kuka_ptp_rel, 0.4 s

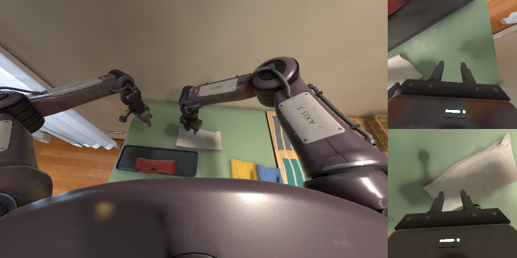R joints 88 -2 -127 70 -55 10 17, 485 16 848, -1 0 -100, -51 -86 1, 41. L joints 79 46 -100 83 -71 -6 90, 516 270 890, 1 0 -100, 60 80 1, 41. Torso joints 814. Base. Head 0 60. Camera 124 2 1508, 49 0 -87, 0 -100 0

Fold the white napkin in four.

R: PTP_REL {A1 -4.15, A2 -6.77, A3 0.92, A4 -8.05, A5 -1.69, A6 0.01, A7 -13.55}
R: GRIP(44.0)
L: PTP_REL {A1 -1.26, A2 3.56, A3 1.87, A4 1.55, A5 -0.53, A6 -0.72, A7 9.41}
L: GRIP(44.3)
SET_torso({t1 1.5})
